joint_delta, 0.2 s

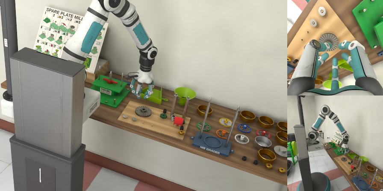R joints 30 22 121 1 37 -25, 448 -216 112, 0 1 -100, 100 -9 0, 40, tips 0 -28 147, 26 -8 146, 16 22 146, -16 22 147, -26 -8 146. Torso joints 703. Base. Camera -1106 -655 1119, 82 22 -53, 34 -93 13

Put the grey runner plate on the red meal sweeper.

R531533491492476480501t500500500i500500500m500500500r500500500l500500500
